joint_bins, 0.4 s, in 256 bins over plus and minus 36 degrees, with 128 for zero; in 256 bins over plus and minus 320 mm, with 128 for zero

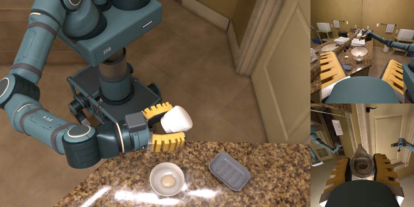R joints 64 89 109 81 137 -59 120, 655 -294 364, 46 88 -7, -89 46 -1, 49. L joints 21 19 3 100 65 83 51, 539 198 470, 19 -98 -7, -98 -18 -11, 87. Torso joints 217. Camera 834 -550 890, -39 42 -82, 72 70 2

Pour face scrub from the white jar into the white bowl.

137 166 111 117 118 122 85 116 129 126 128 130 128 130 127 254 128
